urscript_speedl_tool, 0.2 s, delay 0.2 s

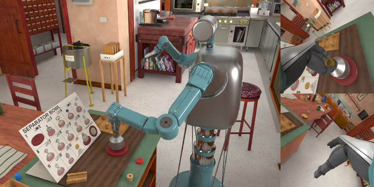R 63 567 1625, 0 100 0, -92 0 39, 96, tips 15 -12 123, 21 106 124, 4 106 125. L -148 758 1071, -1 100 -1, 27 0 -96, 28, tips 16 -23 124, 22 -66 125, 4 -66 125. Base. Camera 1697, -1 44 90, 100 1 0

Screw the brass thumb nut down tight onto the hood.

speedl(in_tool([0.000, 0.000, 0.000, 0.00, 0.00, 0.00]), a=5) # right
rq_move(0) # right
set_thumb([0.000, 0.000, 0.000]) # right
set_index([0.000, 0.000, 0.000]) # right
set_middle([0.000, 0.000, 0.000]) # right
speedl(in_tool([0.002, 0.003, -0.004, 0.02, 0.00, 1.70]), a=5) # left
rq_move(220) # left
set_thumb([0.000, 0.000, 0.000]) # left
set_index([0.000, 0.000, 0.000]) # left
set_middle([0.000, 0.000, 0.000]) # left
set_base([0.000, 0.000, 0.00])
